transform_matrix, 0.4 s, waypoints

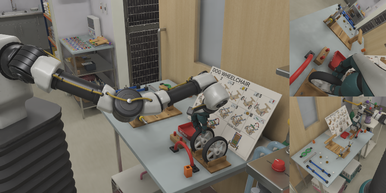R 449 -588 125, 15 -8 -98, 50 86 0, 17, tips 15 29 125, 24 61 127, 6 62 125, -10 40 66, -21 39 59. Base. Camera -473 -964 734, 74 52 -42, 56 -83 -5
matrix: -0.851 0.503 0.152 0.449 0.496 0.864 -0.084 -0.588 -0.174 0.004 -0.985 0.125; gripper: 0.017; thumb: 0.015 0.029 0.125; index: 0.024 0.061 0.127; middle: 0.006 0.062 0.125; ring: -0.010 0.040 0.066; little: -0.021 0.039 0.059
base: 0.000 0.000 0.000

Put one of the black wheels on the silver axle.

matrix: -0.851 0.503 0.151 0.449 0.496 0.864 -0.084 -0.588 -0.173 0.003 -0.985 0.125; gripper: 0.000; thumb: 0.017 0.048 0.119; index: 0.022 0.049 0.123; middle: 0.006 0.056 0.123; ring: -0.010 0.040 0.063; little: -0.021 0.039 0.057
